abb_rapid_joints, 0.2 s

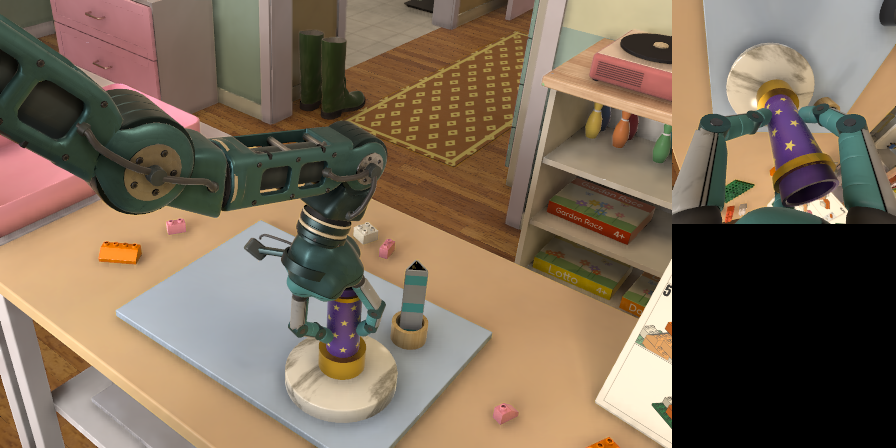R joints 35 35 43 -1 -103 1, 447 -271 878, 23 -17 -96, 78 -55 28, 37, tips 0 -24 150, 24 14 151, -24 14 152. Torso joints 819. Camera -255 -464 1519, 80 23 -56, 30 -95 3
MoveAbsJ [34.9,35.2,43.5,-0.8,-103.0,0.6], vmax, fine, tool0;
g_MoveTo 36.7;
Set_thumb [0.0,-24.4,150.4];
Set_index [24.2,14.0,151.3];
Set_middle [-23.9,13.8,151.6];
Set_torso [818.6];

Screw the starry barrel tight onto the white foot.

MoveAbsJ [35.3,35.2,43.2,10.5,-99.8,27.6], vmax, fine, tool0;
g_MoveTo 22.2;
Set_thumb [0.0,3.3,135.0];
Set_index [-13.1,-7.7,124.8];
Set_middle [13.6,-7.9,124.5];
